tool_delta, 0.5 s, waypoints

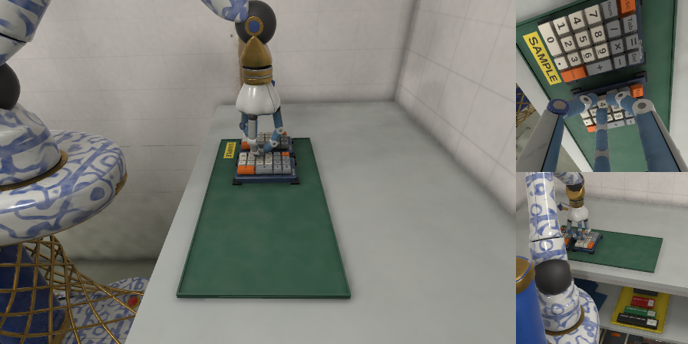R -7 318 596, 0 100 0, 68 0 -73, 15, tips 0 -16 146, 14 7 147, -13 7 146. Base. Camera 372, -2 54 84, 100 3 0

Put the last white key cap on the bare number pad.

R500500499500500500506t500497500i502502500m497501500
